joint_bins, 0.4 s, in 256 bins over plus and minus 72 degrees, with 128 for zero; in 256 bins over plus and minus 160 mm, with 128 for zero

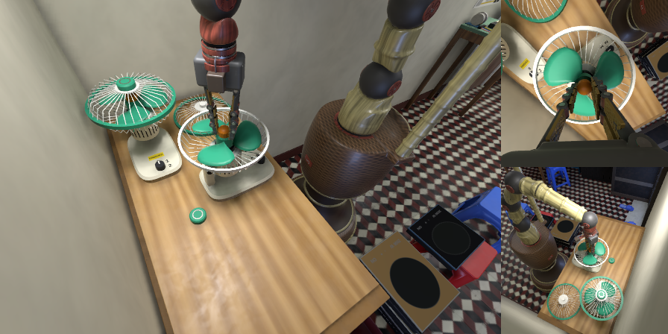R joints -12 9 20 81 0 70 -53, 603 118 235, -1 0 -100, -91 42 1, 29. Torso joints 116. Camera 690 545 614, -23 -59 -78, -95 30 5

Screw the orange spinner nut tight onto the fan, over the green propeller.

128 128 128 128 128 127 207 46 128
